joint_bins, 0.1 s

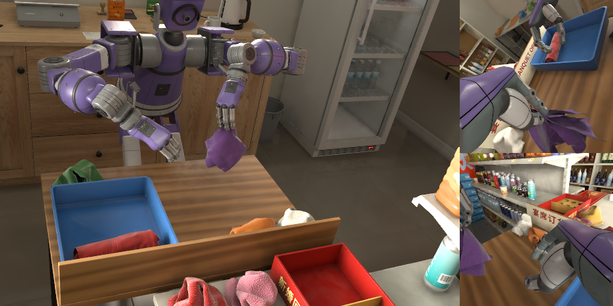R joints 123 51 -82 79 125 -60 2, 593 -143 209, -28 53 -80, 86 51 3, 30, tips 15 24 124, 21 69 126, 4 69 126, -12 70 122. L joints 136 40 -82 110 80 -73 31, 531 49 240, 9 9 -99, -76 65 -1, 0, tips 14 -39 124, 26 -47 125, 3 -50 127, -13 -47 121. Torso joints 339. Base. Camera 1686 -533 927, -75 40 -52, 38 91 16

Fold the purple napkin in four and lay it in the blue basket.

131 135 125 139 128 137 143 82 128 128 128 128 128 128 128 128 128 128 128 128 136 129 126 123 133 124 135 0 128 128 128 128 128 128 128 128 128 128 128 128 127 128 128 128
